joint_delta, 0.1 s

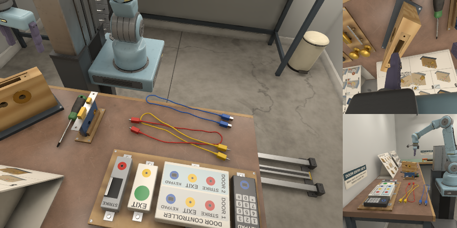R joints 90 6 -32 108 -19 74 131, -143 -346 251, -6 -5 -100, 100 -8 -6, 72. Torso joints 501. Base. Camera 330 -792 598, -5 63 -78, 99 15 6

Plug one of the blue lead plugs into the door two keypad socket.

R499500500500499500501500 B531500500
